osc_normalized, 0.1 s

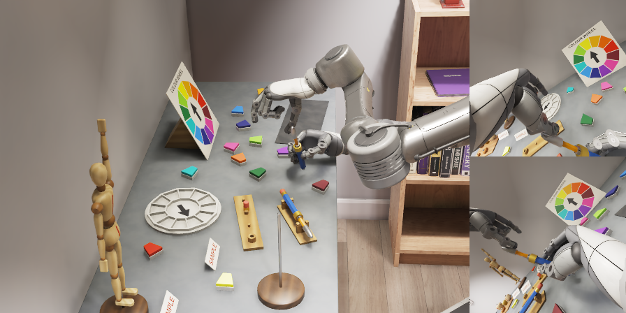R 636 17 80, 31 95 5, 95 -32 8, 8, tips 16 38 134, 24 62 136, 7 61 135, -11 58 131. L 701 56 187, 32 6 -95, -93 -16 -32, 46, tips 12 -7 134, 16 -91 133, 7 -47 80, -10 -44 71. Base. Camera 400 1544 1025, 22 -82 -52, -97 -23 -5

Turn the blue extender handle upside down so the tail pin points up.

[0.002, -0.004, 0.036, -0.038, -0.024, -0.014, 1.00, 0.000, 0.000, 0.000, 0.000, 0.000, 0.000, 0.000, 0.000, 0.000, 0.000, 0.000, 0.000, 0.015, 0.066, -0.033, -0.015, 0.032, 0.012, 0.32, 0.002, -0.025, -0.020, 0.000, 0.020, -0.013, 0.000, 0.000, 0.000, 0.000, 0.000, 0.000, 0.000, 0.000, 0.000]
